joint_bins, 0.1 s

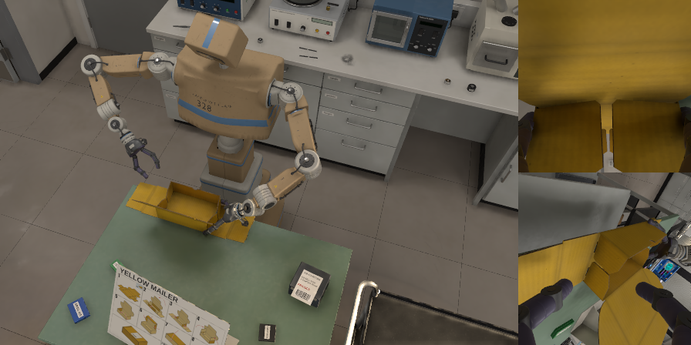R joints 67 81 -96 127 -13 6 29, 356 -215 955, 40 76 -51, -28 64 72, 66, tips 0 -42 146, 0 41 147. L joints 76 35 -99 81 -35 25 -40, 436 91 876, -1 -75 -66, 100 -1 0, 126, tips 0 82 142, 0 -76 145. Torso joints 517. Base. Camera 1348 584 2506, -58 -19 -79, -32 95 1

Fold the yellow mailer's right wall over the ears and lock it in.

121 131 125 118 136 143 133 135 128 128 128 128 128 128 128 128 128 128 128 128 128 255 128 128 128 128 128 128 128 128 128 128
